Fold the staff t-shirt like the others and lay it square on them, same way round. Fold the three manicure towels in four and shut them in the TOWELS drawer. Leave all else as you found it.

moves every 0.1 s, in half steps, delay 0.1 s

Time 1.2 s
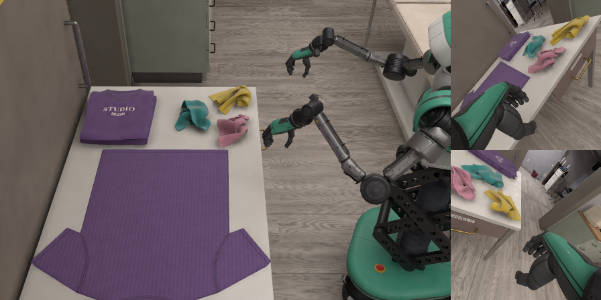C542 R582806720500600499408500540044t515520624i521577625m504580625r488580622l473582609e683791705 L551803598500600500592500460042t515479624i521423625m504421625r488420622l473418609e622797532

R492480517 L494496510
R498492507
hold
R500500500
hold
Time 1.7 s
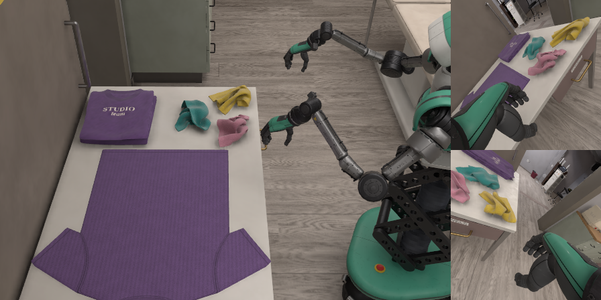C542 R580803723500600500408500540049t515515624i521579625m504579625r488580622l473582609e680788706 L550803600500600500592500460050t515485624i521421625m504421625r488420622l473418609e621796535

B502503503
B506512512
B511524524
B515536536
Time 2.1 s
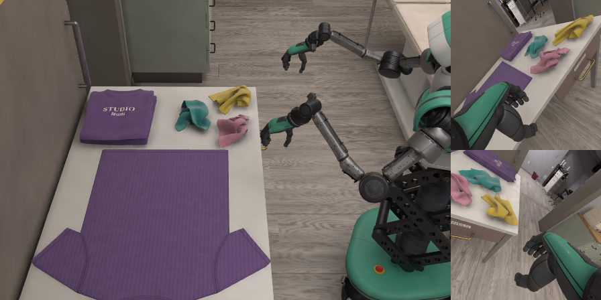C542 R576803719499600499408500538049t515515624i521579625m504579625r488580622l472582609e676788704 L548802595499600499593500462050t515486624i521421625m504421625r488420622l473418609e620796532

B519546545
R496498493502498500500 B522553552
B524557556
B524559558
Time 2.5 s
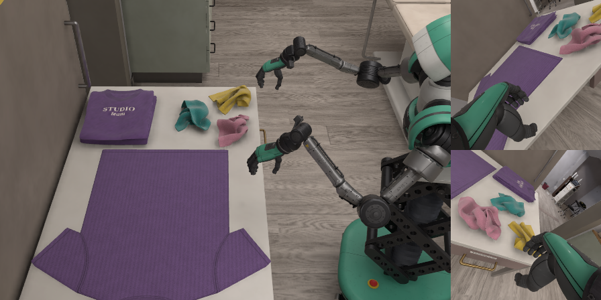C542 R544803683500600500403500524049t515515624i521579625m504579625r488580622l472582609e650788685 L534803557500600499597500476050t515486624i521421625m504421625r488420622l473418609e615796508

B524558557
B522554553
B520547546
B516538538
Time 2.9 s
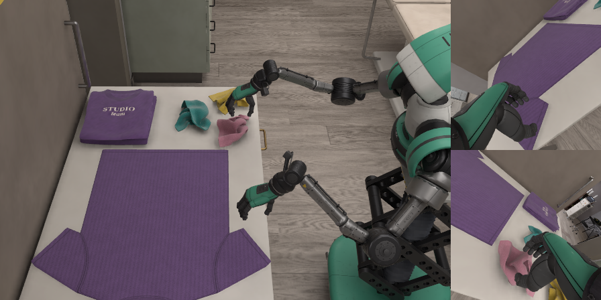C542 R514803636500600500400500508049t515515624i521579625m504579625r488580622l472582609e618788656 L525803510500600500600500492050t515486624i521421625m504421625r488420622l473418609e614796475

B512527528
B507515516
hold
hold
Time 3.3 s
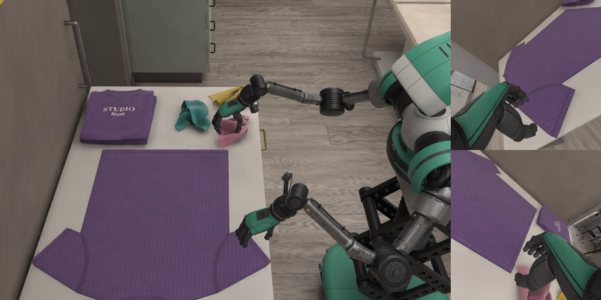C542 R504803615500600500400500501049t515515624i521579625m504579625r488580622l473582609e603788638 L524803490500600500600500499050t515486624i521421625m504421625r488420622l473418609e615796458

hold
hold
hold
hold
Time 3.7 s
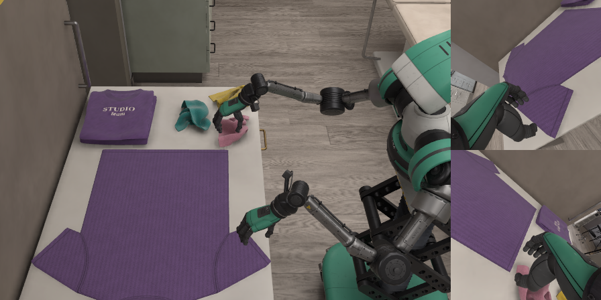C542 R505803617500600500400500501049t515515624i521579625m504579625r488580622l473582609e604788639 L525803491500600500600500499050t515486624i521421625m504421625r488420622l473418609e615796458

hold
hold
hold
hold
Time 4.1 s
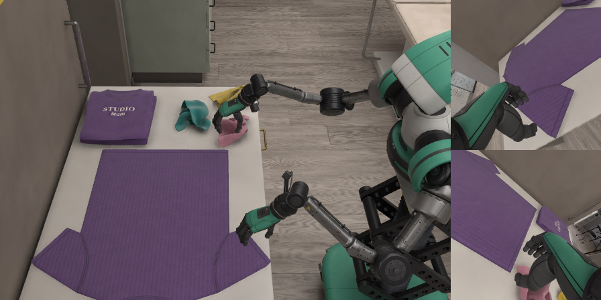C542 R505803616500600500400500501049t515515624i521579625m504579625r488580622l473582609e603788638 L524803491500600500600500499050t515486624i521421625m504421625r488420622l473418609e615796458

R496512499 L502512500
R492528500 L502528500
R485546500 L502546501
R481556499 L502556501
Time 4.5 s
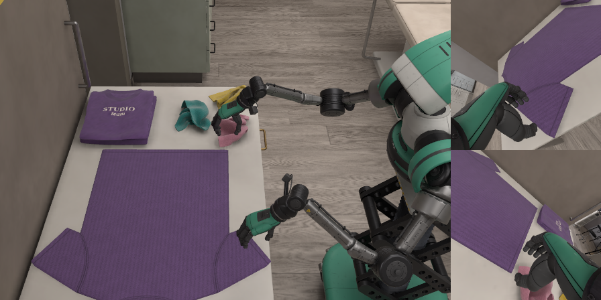C542 R504807616500600500400500501049t515515624i521579625m504579625r488580622l473582609e604789638 L525807491500600500600500499050t515486624i521421625m504421625r488420622l473418609e616797458

R481562499 L504562501
R481562499 L504562501
R479562499 L504562501
R479560499 L504560501
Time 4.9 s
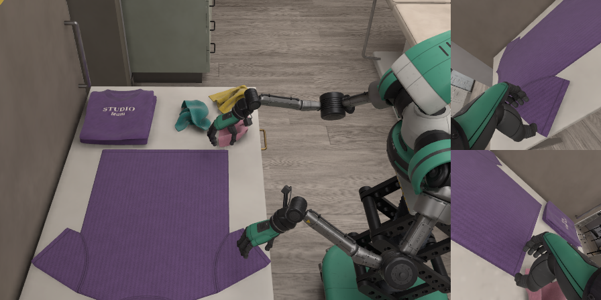C542 R499820616500600500400500501049t515515624i521579625m504579625r488580622l473582609e604791635 L525820491500600500600500499050t515486624i521421625m504421625r488420622l473418609e622801458

R483550498 L502550501
R489534499 L502536501
R496516501 L502518501
R500504500
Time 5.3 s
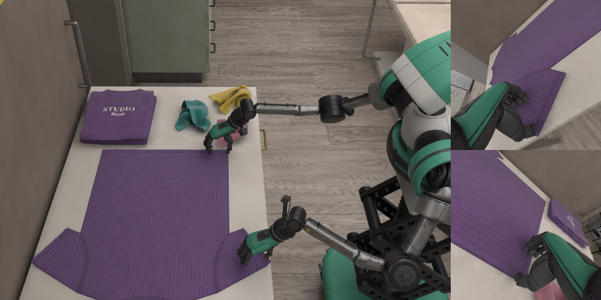C542 R496830616500600499400500501049t515515624i521579625m504579625r488580622l473582609e603791632 L526830492500600500600500499050t515486624i521421625m504421625r488420622l473418609e625804459

hold
R500500500502498500500
hold
R500498500500500500500
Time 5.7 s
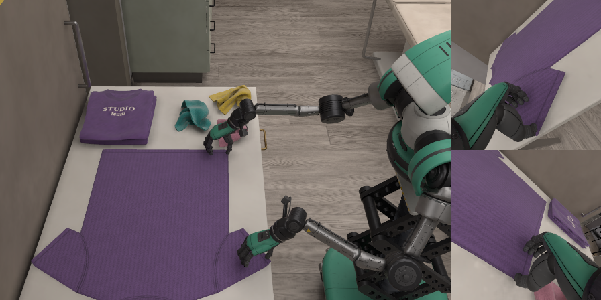C542 R496830616500600500400500501049t515515624i521579625m504579625r488580622l473582609e603791631 L526830492500600500600500499050t515486624i521421625m504421625r488420622l473418609e626804459

hold
R500502500 L500502500
R500504500 L500504500
R500506500 L500506500
R502506500 L500506500
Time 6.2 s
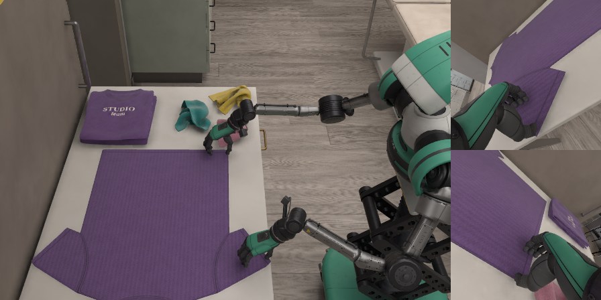C542 R496830616500600500400500501049t515515624i521579625m504579625r488580622l473582609e602792631 L526831492500600500600500499050t515486624i521421625m504421625r488420622l473418609e626804459

R502506500 L502506500
R500506500 L502506500
R500508500 L500508500500498500500
L500510500
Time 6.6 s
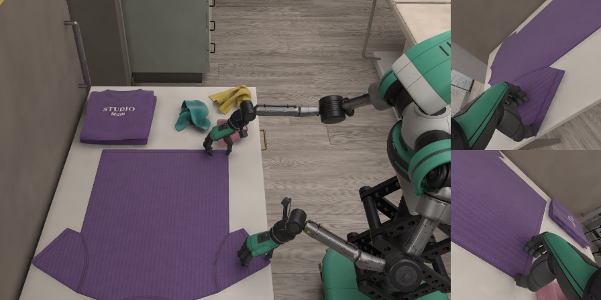C542 R496831616499600500400499501049t515515624i521579625m504579625r488580622l473582609e603792631 L526832492500600500600500499050t515486624i521421625m504420625r488420622l473418609e626804459

hold
L500510500m500500501
Rt500499501 Lt500500501
Ri500500501
R500508500 Li500499500
hold
Rt500502500i500497500m500498500r500497500l500497500 Lt500497500i500503500m500503500r500503500l500503500
Rt500505499i500494499m500495500r500495500l500495500 L500510500t500495500i500505500m500505500r500505500l500505500
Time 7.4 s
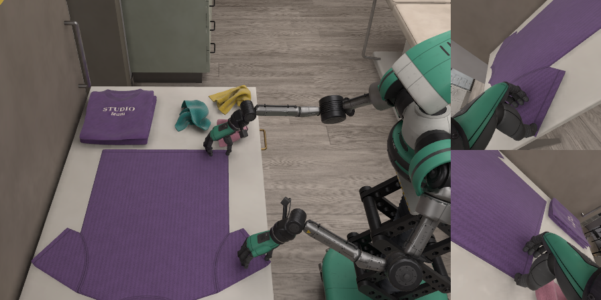C542 R496831616499600500400499501049t515515625i521579626m504579625r488580622l473582609e603792631 L526832492500600500600500499050t515486625i521421625m504421625r488420622l473418609e626804459

Rr500495500l500495500 Lm500505500r500505500l500505500
Rt500505500i500494500m500495500r500495500l500495500 L500508500i500505500m500505500r500505500l500505500
Rt500504500m500495500r500495500l500495500 Lt500495500i500505500m500505500r500505500l500505500
Ri500495500r500495500l500495500 Lt500495500i500505500m500505500r500505500l500505500
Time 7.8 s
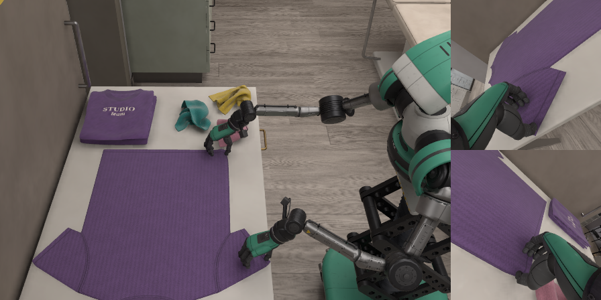C542 R496831616499600500400499501039t515520624i521574625m504574625r488573622l472576609e603792631 L526832492500600500600500499043t515484625i521426625m504426625r488426622l472425609e626804459

Rt500504500i500494500m500495500r500495500l500495500 Lt500494500i500505500m500505500r500505500l500505500
Rt500504500i500494500m500495500r500495500l500495500 Lt500494500i500505500m500505500r500505500l500505500
Rt500504500i500494500r500495500l500495500 L502506500t500493499i500506500m500505500r500505500l500505500
Rt500504500i500494500m500495500r500495500l500495500 Lt500492499i500506500m500505500r500505500l500505500
